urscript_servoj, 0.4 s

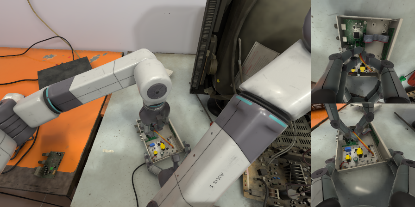R joints 126 -6 -127 135 -151 89 50, 427 12 24, 82 26 -51, 31 -95 1, 112, tips 0 -66 146, 12 63 147, -12 63 147. L joints 79 31 -69 104 -110 102 5, 493 55 40, 0 0 -100, 47 -88 0, 0, tips 0 2 143, 12 -10 145, -12 -2 145. Torso joints 146. Camera 225 11 536, 61 9 -79, 11 -99 -3
servoj([2.1994, -0.1006, -2.2242, 2.3476, -2.6354, 1.5490, 0.8670]) # right
rq_move(29) # right
set_thumb([0.000, -0.066, 0.146]) # right
set_index([0.012, 0.063, 0.147]) # right
set_middle([-0.012, 0.063, 0.147]) # right
servoj([1.3804, 0.5349, -1.1980, 1.8092, -1.9217, 1.7749, 0.0823]) # left
rq_move(255) # left
set_thumb([0.000, 0.002, 0.143]) # left
set_index([0.012, -0.010, 0.145]) # left
set_middle([-0.012, -0.002, 0.145]) # left
set_torso([0.146])

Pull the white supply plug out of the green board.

servoj([2.1983, -0.1013, -2.2242, 2.3468, -2.6343, 1.5500, 0.8674]) # right
rq_move(59) # right
set_thumb([0.000, -0.035, 0.148]) # right
set_index([0.012, 0.054, 0.149]) # right
set_middle([-0.012, 0.029, 0.148]) # right
servoj([1.3841, 0.5206, -1.1997, 1.7967, -1.9231, 1.7766, 0.0848]) # left
set_thumb([0.000, -0.014, 0.133]) # left
set_index([0.012, 0.003, 0.139]) # left
set_middle([-0.012, 0.009, 0.139]) # left
